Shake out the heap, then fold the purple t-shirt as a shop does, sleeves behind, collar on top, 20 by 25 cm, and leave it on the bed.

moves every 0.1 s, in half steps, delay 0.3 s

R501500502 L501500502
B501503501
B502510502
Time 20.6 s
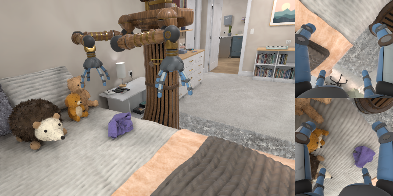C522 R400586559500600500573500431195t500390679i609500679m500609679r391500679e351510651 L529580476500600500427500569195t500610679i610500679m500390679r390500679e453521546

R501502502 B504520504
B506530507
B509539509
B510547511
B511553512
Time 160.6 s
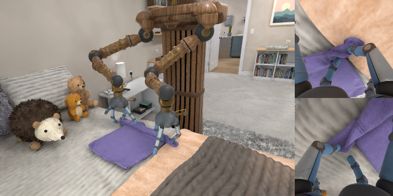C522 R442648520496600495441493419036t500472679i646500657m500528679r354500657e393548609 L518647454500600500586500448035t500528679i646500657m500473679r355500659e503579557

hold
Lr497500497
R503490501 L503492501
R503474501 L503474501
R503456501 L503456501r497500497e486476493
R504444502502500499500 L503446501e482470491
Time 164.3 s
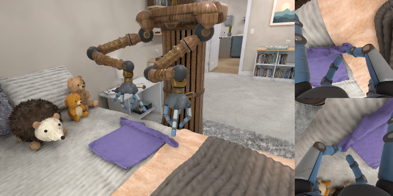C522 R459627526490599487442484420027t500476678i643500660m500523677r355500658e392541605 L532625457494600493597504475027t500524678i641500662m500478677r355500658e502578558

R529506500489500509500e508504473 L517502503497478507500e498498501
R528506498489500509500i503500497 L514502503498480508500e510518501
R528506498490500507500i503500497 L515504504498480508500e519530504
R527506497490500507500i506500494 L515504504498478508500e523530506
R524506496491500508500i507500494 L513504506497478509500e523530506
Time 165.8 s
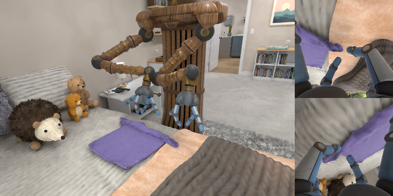C522 R479635521471588461448452429030t500475679i646500658m500525679r354500658e404556585 L542627460482595475590526536030t500525679i646500657m500475678r354500657e515592568

R518530488493500504500 L509506511496482512500e523516521
R516532487492500506500 L509506511497480514500e523514523
R506528484 L508506512497480514500e507502522
R494520477 L505506511497482514500e487484521
R486512476 L503508512497484514500
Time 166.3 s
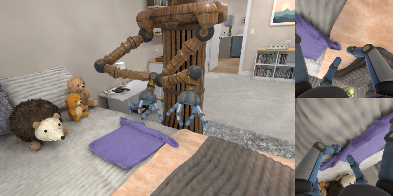C522 R483643517467584456451445432030t500475679i646500658m500525679r354500658e410563579 L544627462477592468577537551030t500525679i646500657m500475678r354500657e522598575

R486504478 L502506511498486511500
R488502482 L504506509498488508500
R491500487 L503504508499490506500
R496500493 L503504505
hold
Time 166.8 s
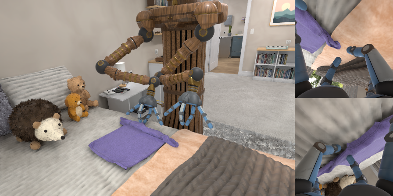C522 R482647511466582454452443434030t500475679i646500658m500525679r354500658e412564578 L545629465471588462562548562030t500525679i646500657m500475678r354500657e520594582

hold
Rt500501500m500499500
R502504499t500505500m500495500
hold
R500504500t500505500m500495500
R500504500t500505500m500494500
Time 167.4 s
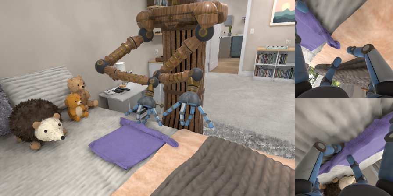C522 R480647509467582454451443434030t500475679i646500658m500525679r354500658e411563579 L545629466471587460558549564030t500525679i646500657m500475678r354500657e519592584

R502506499t500505500m500495500
Rt500505500m500494500
Rt500505500m500494500
R501502502t500505500m500494500
Rt500505500m500493499
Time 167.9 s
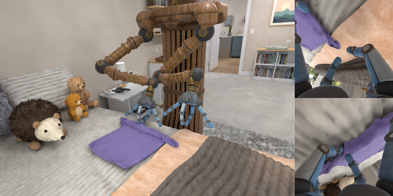C522 R480648508466582454451443434015t500483679i646500658m500518679r354500658e411564579 L545629466471587460558549564030t500525679i646500657m500475678r354500657e519592584

Rt500505500m500493499
Rt500505500m500492501
Rt500506500m500492501
Rt500508500m500491499
Rt500509498m500489496
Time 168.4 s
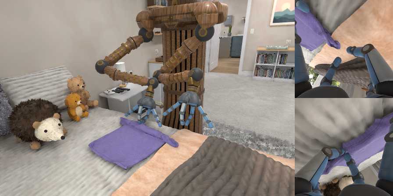C522 R480648509466582454452443434001t500490679i646500658m500510680r354500658e411564579 L545629466471587460558549564030t500525679i646500657m500475678r354500657e519592584

Rt500512492i497500502m500480490r505500504
Rt500516489i493500506m500472485r508500506
Rt500518488i490500508m500471484r508500506
Ri492500506r508500506
Ri494500504r508500506
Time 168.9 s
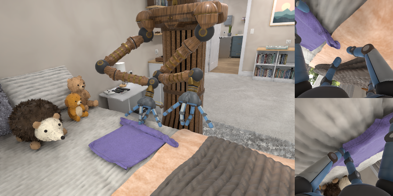C522 R480648509466582454451443434000t500491683i645500659m500510684r355500658e411564579 L545629466471587460558549564030t500525679i646500657m500475678r354500657e519592584

Ri497500502r508500505
R503500501r508500505
R504496502r508500505
R506490506i503500498r508500504e500490493
R508484509r508500504e499488491
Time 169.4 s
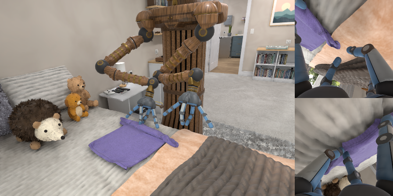C522 R480648509466582454452443434000t500489682i627500672m500508683r368500668e411564579 L545629466471587460558549564030t500525679i646500657m500475678r354500657e519592584

R513482513i502500498r507500504
R519484518503500501500
R523488523506500498500r504500503
R525492527508500494500r504500502
R525496527508500494500e500500500
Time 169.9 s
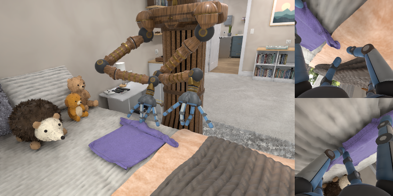C522 R481645510467582454452443434000t500489682i627500673m500508683r379500674e411563578 L545629466471587460558549564030t500525679i646500657m500475678r354500657e519592584

R525498527508500494500e502500499
R524498525508502494500e503504501
R518500517507502496500
hold
hold
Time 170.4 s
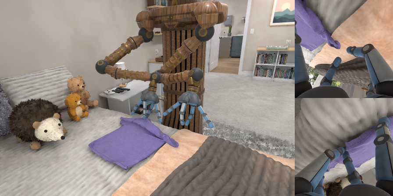C522 R488643518470587460449450430000t500489682i623500675m500507682r384500677e412564578 L545629466471587460558549564030t500525679i646500657m500475678r354500657e519592584

R501502502
hold
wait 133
L493482493503502498500e516524477
L481462486510504493500e533544456
L475452481514506488500e529542432
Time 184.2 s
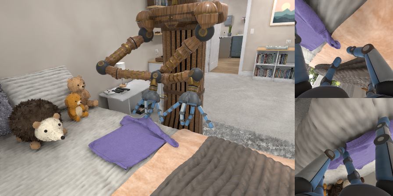C522 R490643520472588462448453429000t500489682i623500675m500507683r384500677e413565578 L545629466471587460558549564030t500525679i646500657m500475678r354500657e519592584

L473446477513508487500e529540413
L473446477514508488500e525534404
L483462485511506491500
L494486494
hold
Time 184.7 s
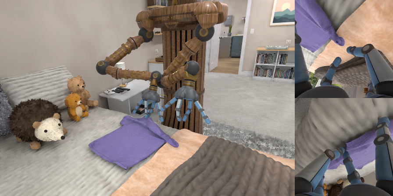C522 R490643520472588462448453429000t500489682i623500675m500507683r384500677e413566578 L539618462477592469565538566030t500525679i646500657m500475678r354500657e526601572

hold
hold
hold
hold
hold
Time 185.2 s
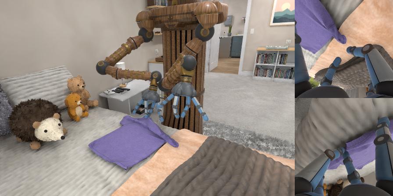C522 R490643520472588462448453429000t500489682i623500675m500508683r384500677e413565578 L537613460480594474568532566030t500525679i646500657m500475678r354500657e527603564

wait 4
L499500498499500503500
L497496495499498503500e498500487
L496494493498498504500e503504486
L493492490496498505500e503504486
L489490488496498505500e503502486
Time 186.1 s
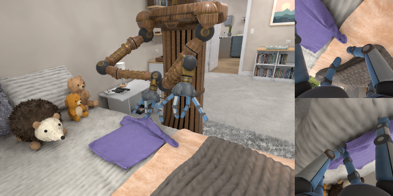C522 R490643520472588462448453429000t500489682i623500675m500508683r384500677e413565578 L536613460479594474567533566030t500525679i646500657m500475678r354500657e527603564

L488490489496498508500e504502485
L487488487495496511500e505504482
L484484484495496511500e506506479
L482482483495498511500e507504478
L480482484495498511500e508506480
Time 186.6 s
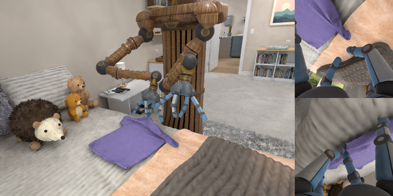C522 R490643520472588462448453429000t500489682i623500675m500508683r384500677e413565578 L533610456475592470564539566030t500525679i646500657m500475678r354500657e529604561

L478480486494496513500e510508479
L476478485496498515500e512508478
L473476484496498515500e513506477
L471476486496498515500e516508477
L471476488497498517500e516510477
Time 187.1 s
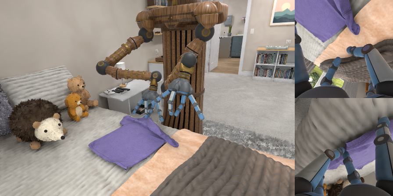C522 R490643520472588462448453429000t500489682i623500675m500508683r384500677e413566578 L527604451467588465557548567030t500525679i646500657m500475678r354500657e532607556

L468476492498500518500e518510476
L467476493499500520500e519510475
L466478496501500519500e520510472
L466482499502502518500e520510472
L465484502504502517500e519508475
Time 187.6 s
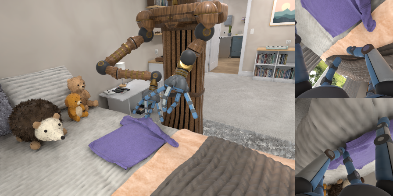C522 R490643520472588462448453429000t500489682i623500675m500508683r384500677e413565578 L517597448455581463548557567030t500525679i646500657m500475678r354500657e537610551

L467488501507502517500e519506475
L469490501507504517500e518506473
L472496502507504514500e518506473
L473500503509504513500e517504475
L475502502509504511500e517502475
